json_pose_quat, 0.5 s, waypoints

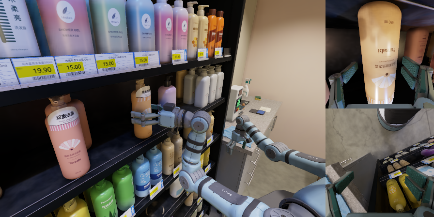R 552 -212 927, 0 0 -100, 0 100 0, 120. L 485 437 1356, 70 71 1, -71 70 0, 107. Camera -61 560 1598, 86 -34 -39, -37 -93 -1
{"right": {"position": [0.552, -0.212, 0.927], "rotation": [0.000, 0.000, -1.000, 0.000], "gripper": 0.120}, "left": {"position": [0.485, 0.437, 1.356], "rotation": [0.655, -0.272, 0.651, 0.272], "gripper": 0.107}}

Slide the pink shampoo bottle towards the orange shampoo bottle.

{"left": {"position": [0.398, 0.416, 1.363], "rotation": [0.681, -0.272, 0.614, 0.292]}}
